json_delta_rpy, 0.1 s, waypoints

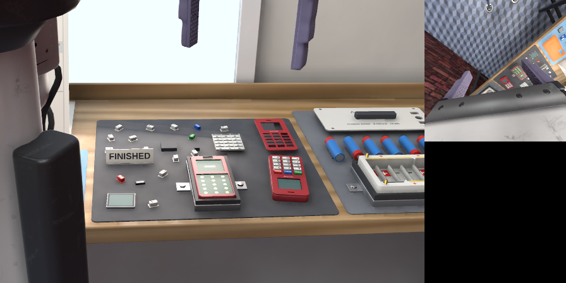R 453 -164 337, 0 0 -100, 0 100 0, 110. Base. Camera -142 -391 554, 82 35 -46, 42 -91 5

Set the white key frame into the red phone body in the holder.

{"arm": {"position": {"x": 5.6, "y": 2.6, "z": -3.3}, "rotation": {"roll": 0.0, "pitch": 0.0, "yaw": 3.2}, "grip": 0.64}, "base": {"forward": 0.8, "left": -0.4, "turn_left": 0.0}}
